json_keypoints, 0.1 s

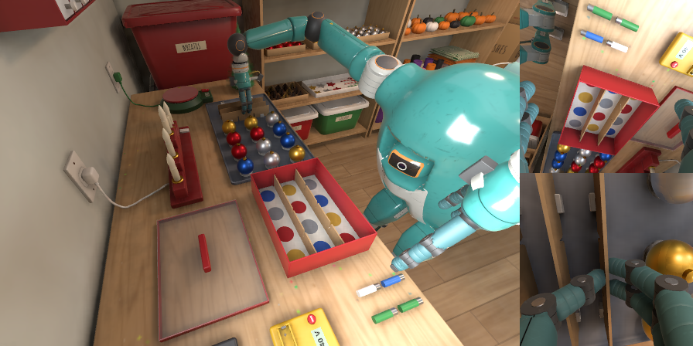R 458 -502 50, 0 17 -99, -1 99 17, 0, tips 0 -8 145, 12 7 146, -12 7 146. L 370 252 221, 9 -24 -97, 95 33 1, 126, tips 0 75 145, 12 -74 147, -12 -74 147. Base. Camera 654 364 534, -20 -70 -69, -95 30 -4
{"right": {"points": [457.7, -522.1, 168.0, 457.7, -511.4, 48.1, 457.6, -491.7, 51.5], "thumb": [0.0, -8.0, 144.9], "index": [11.5, 7.1, 146.5], "middle": [-11.5, 7.2, 146.2]}, "left": {"points": [359.0, 280.9, 336.6, 439.0, 275.4, 221.2, 300.9, 227.7, 220.3], "thumb": [0.0, 75.1, 145.4], "index": [11.5, -74.1, 146.5], "middle": [-11.5, -74.1, 146.5]}, "base": [0.0, 0.0, 0.000]}

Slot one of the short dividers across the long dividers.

{"right": {"points": [457.7, -522.1, 180.0, 457.8, -511.4, 60.1, 457.7, -491.7, 63.5], "thumb": [0.0, 4.7, 139.2], "index": [11.5, -2.8, 141.9], "middle": [-11.5, -2.7, 142.3]}, "left": {"points": [358.9, 280.7, 336.8, 438.9, 275.2, 221.4, 300.8, 227.5, 220.5]}, "base": [0.0, 0.1, 0.000]}
